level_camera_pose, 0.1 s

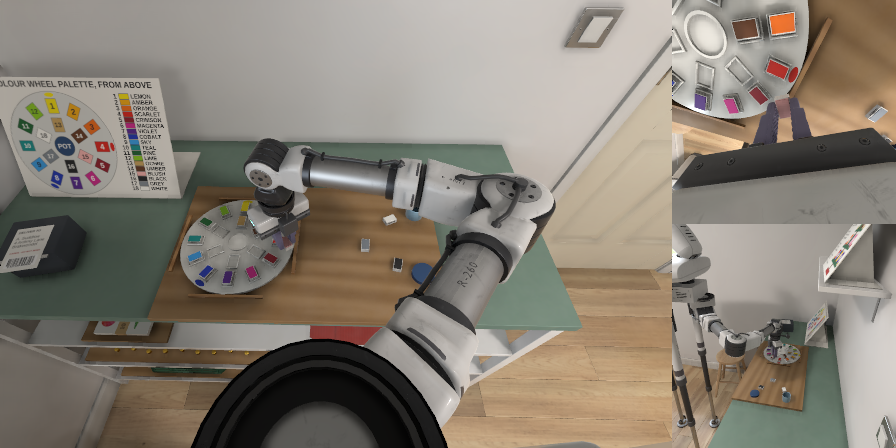R -111 586 396, 0 100 0, 82 0 58, 18. Base. Head -7 53. Camera 669, 0 80 60, 100 0 0
R472647349500600500582500558018 B500500500 E500500

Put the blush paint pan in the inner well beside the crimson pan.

R462647350500600500570500571000
